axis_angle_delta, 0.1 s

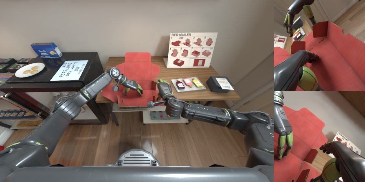R 492 -140 906, 53 3 -85, 85 4 53, 96, tips 19 -11 123, 21 106 124, 4 106 126, -12 107 122, -28 104 102. L 516 27 835, 1 -3 -100, 1 100 -3, 96, tips 14 12 122, 21 -106 124, 4 -106 125, -13 -107 122, -28 -104 102. Base. Head 0 50. Camera 96 -1 1377, 64 0 -77, 0 -100 0

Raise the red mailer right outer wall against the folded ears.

right position: -1.0 -4.4 -0.4; rotation: -0.10 -0.75 -0.65 4.6; thumb: -0.1 -0.1 0.0; index: 0.0 0.1 0.0; middle: 0.1 -0.1 0.0; ring: 0.0 0.1 -0.1; little: 0.0 0.0 0.0
left position: -0.3 0.5 -1.5; rotation: 0.86 0.49 -0.15 1.8; gripper: 8.8; thumb: -0.2 -0.5 0.1; index: 0.0 0.1 0.0; middle: 0.1 1.6 0.3; ring: 0.0 0.0 0.0; little: 0.0 0.0 -0.1
base: 0.0 0.0 0.0
